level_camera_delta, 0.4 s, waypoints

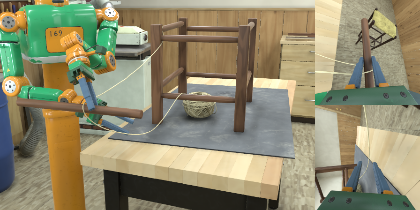R -106 424 1178, 90 40 -16, -40 92 7, 34. L -185 301 999, 34 74 -58, -27 -51 -82, 24. Camera 499, 0 28 96, 100 1 0

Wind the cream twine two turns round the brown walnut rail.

R544524488500502502500 L500500500500500500476
